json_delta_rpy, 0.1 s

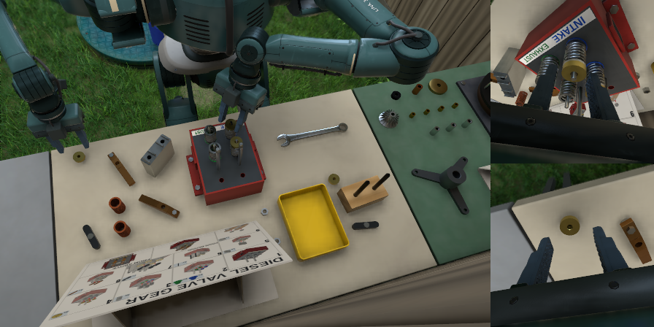R 186 -421 59, 16 0 -99, 1 100 0, 52. L 266 -24 144, 22 -27 -94, 77 64 0, 39. Base. Camera 711 -156 881, -40 16 -90, 28 96 5

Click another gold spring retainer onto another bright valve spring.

{"right": {"position": {"x": 0.7, "y": -1.0, "z": -1.6}}, "left": {"position": {"x": 0.3, "y": 1.9, "z": 3.3}, "rotation": {"roll": -0.1, "pitch": 0.0, "yaw": 0.5}}}
